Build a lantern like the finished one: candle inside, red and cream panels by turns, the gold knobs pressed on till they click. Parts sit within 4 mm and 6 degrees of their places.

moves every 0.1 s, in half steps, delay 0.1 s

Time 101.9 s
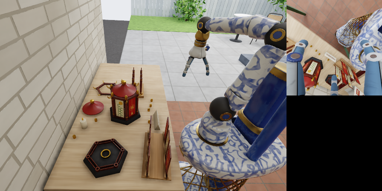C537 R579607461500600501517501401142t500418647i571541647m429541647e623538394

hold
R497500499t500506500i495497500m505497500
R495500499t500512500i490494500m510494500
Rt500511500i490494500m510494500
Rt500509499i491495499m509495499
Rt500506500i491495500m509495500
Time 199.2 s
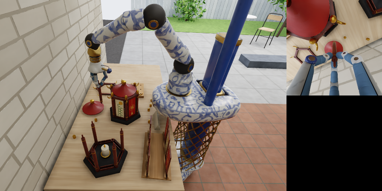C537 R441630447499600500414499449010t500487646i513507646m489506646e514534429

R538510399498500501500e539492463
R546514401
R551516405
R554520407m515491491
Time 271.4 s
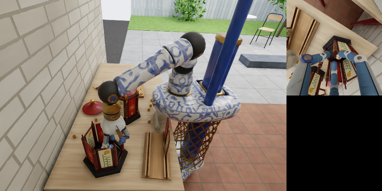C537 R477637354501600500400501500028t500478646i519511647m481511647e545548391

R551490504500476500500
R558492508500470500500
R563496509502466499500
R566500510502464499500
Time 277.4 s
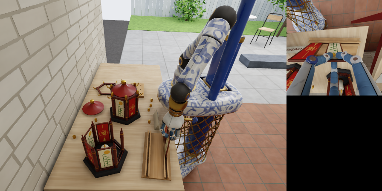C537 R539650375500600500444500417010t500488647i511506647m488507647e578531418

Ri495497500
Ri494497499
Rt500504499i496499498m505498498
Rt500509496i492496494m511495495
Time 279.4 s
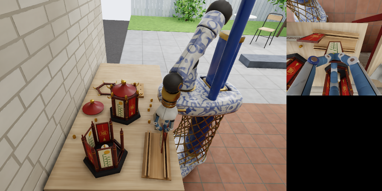C537 R527640379500600500459500409002t500492646i506502646m488506646e571527424

R420492529501462502500e459504497
R418496526501462502500e459508494
R417500521501462502500
R417502517501462502500
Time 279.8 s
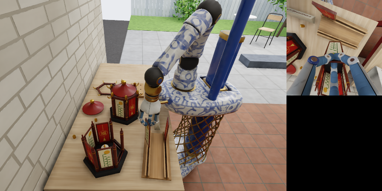C537 R511639384499600500482500402002t500492646i506502646m488506646e563527423

R414502512501462502500
R412504508501464502500
R418504507501468502500
R426504505499472503500e456524489
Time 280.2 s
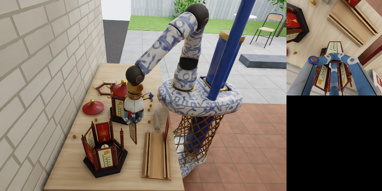C537 R493639387499600500510500400002t500492646i506502646m488506646e551531421

R445504502499480503500
R466504502501488502500
hold
R496500500
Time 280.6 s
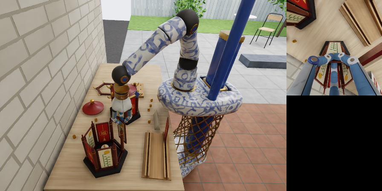C537 R480640387498600500525501403002t500492646i506502646m488506646e544536419

R500498500498500501500
hold
hold
hold
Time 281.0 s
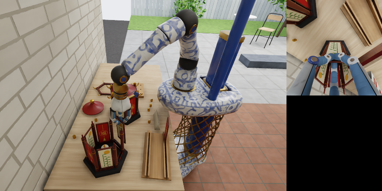C537 R480640387497600500526500403002t500492646i506502646m488506646e543536420

hold
R486504488498500501500
R474508476497500502500
R475510478498500504500
R485508486
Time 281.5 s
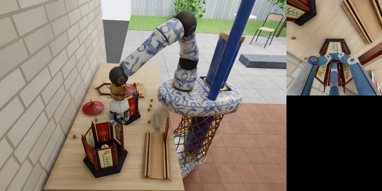C537 R477641385497600499526500403002t500492646i506502646m488506646e542538418

hold
hold
hold
hold
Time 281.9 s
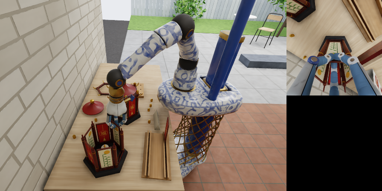C537 R475642383495600498526500403002t500492646i506502646m488506646e540539417

R499502498
R499504498498500501500
R499508498
R500514500
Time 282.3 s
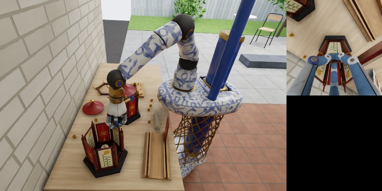C537 R475643383495600498526499403002t500492646i506502646m488506646e540539417

R500518500
R500518500
R501518502502490499500
R500510500502482499500
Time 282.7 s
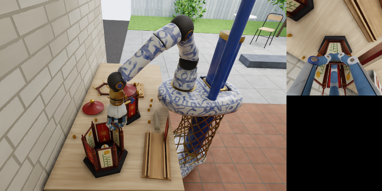C537 R475646383495600497526499404002t500492645i505502645m489507646e539540416

R501504502500486500500
hold
hold
hold
R500492500
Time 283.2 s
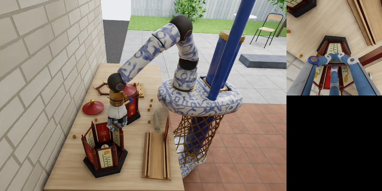C537 R475647383495600497534499406002t500492645i505502645m489507646e539540417

R500484500
R500478500
R500480500
R500486500
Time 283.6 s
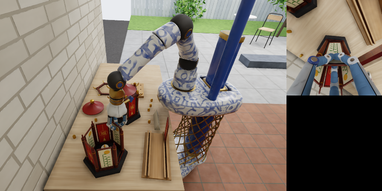C537 R475644383495600497534499406002t500492645i506502645m489507646e540539418

R501494502
R501496502
hold
hold
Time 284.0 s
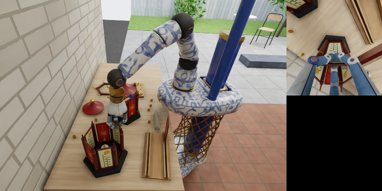C537 R475642383495600497534499406002t500492645i506502645m489507646e540538418

hold
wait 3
R498506501499508498500
R497512502499514498500e500510488
R497514502499512498500
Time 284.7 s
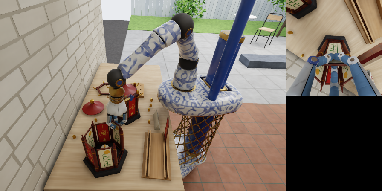C537 R475643383496600497530498405002t500492645i506502645m489507646e539539418

R500512500500508500500
R501508502
hold
R500506500
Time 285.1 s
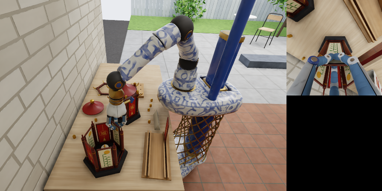C537 R475645383496600497526498403002t500492645i506502645m489507646e539540416

R500514500
R500518500
R500516500
R500510500500490500500
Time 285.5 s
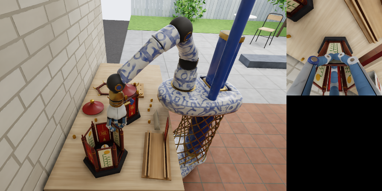C537 R475649383496600497526498403002t500492645i506502645m489507646e538542416

R498506501500482500500
R498502501498486501500
hold
hold
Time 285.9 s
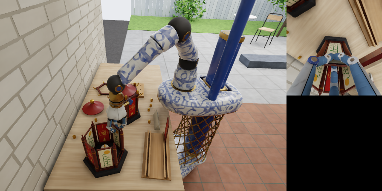C537 R475650383496600496534498406002t500492645i505502645m488506647e537542416

hold
Rt500503497i494498495m509495494
Rt500494500i505504500m501500498
Rt500488501i512508501m495504500
Rt500488502i513508503m494504501
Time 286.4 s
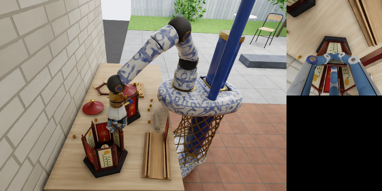C537 R475650383496600496534498406010t500486645i510505645m487507646e537542416

Rt500491501i510506502m494504501
Rt500497501i504503501
Ri501501500m499501500
Rt500501500
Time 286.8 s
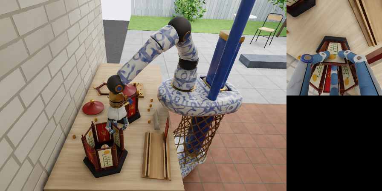C537 R475650383496600496534498406027t500478647i518511647m481511647e537542416

hold
hold
hold
R501492502t500499500i501500500
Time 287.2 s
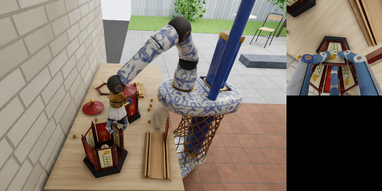C537 R475650383496600496534498406026t500479647i518511647m481511647e537542416

R501482502
R500466500
R502456499
R508458502501504497500
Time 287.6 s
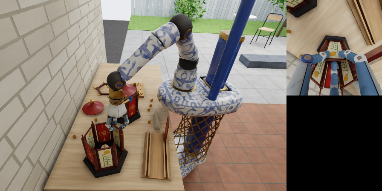C537 R475643383496600496534498406028t500478647i519511647m481511647e539539418

R518466508501508497500
R539470514500514500500
R556470520500522500500
R574468523501530497500e559460525
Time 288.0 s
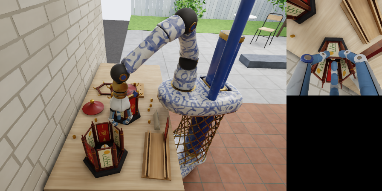C537 R481637385496600496527498404028t500478647i519511647m481511647e543534421

R582472524500534496500e563462528
R587482521501536497500
R589492517501538497500
R590504514502538496500
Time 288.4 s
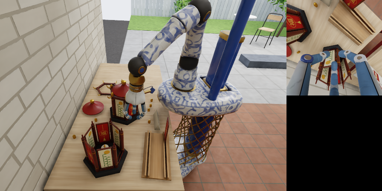C537 R501632390497600497498497400028t500478647i519511647m481511647e559524429

R585514514502538496500
R585520514501538497500
R585524514501538497500
R588526515501538497500
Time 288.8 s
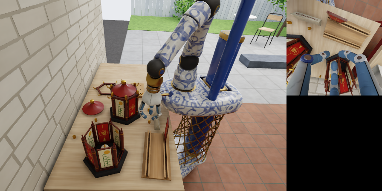C537 R519636393498600498470498404028t500478647i519511647m481511647e567521435

R589526517501538497500
R582524516501532497500e533494513
R570522516501526497500
R551516512501518497500
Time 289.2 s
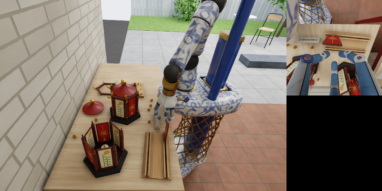C537 R535641396499600499450499413028t500478647i519511647m481511647e573519437

R530510508501512497500
R514504503
hold
hold
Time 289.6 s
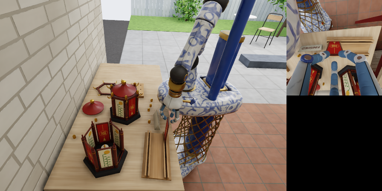C537 R541643397500600500444500417028t500478647i519511647m481511647e575519438

hold
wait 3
R500516500
R499530498
R497532499
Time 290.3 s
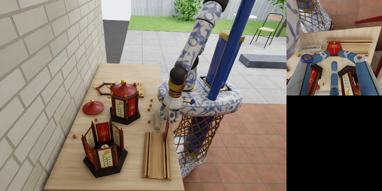C537 R541644397500600500444500417028t500478647i519511647m481511647e575520437

R498528501
R501516502
hold
R500500500
